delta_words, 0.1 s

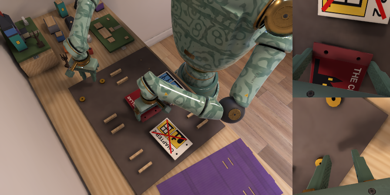R -265 767 557, -1 100 -1, -98 -1 20, 38. L 10 787 393, 0 100 1, -83 0 -56, 99. Base. Camera 823, 0 86 51, 100 0 0

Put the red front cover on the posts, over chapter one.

R right 0 L right 3 up 17 away 2 close 5 B500500500
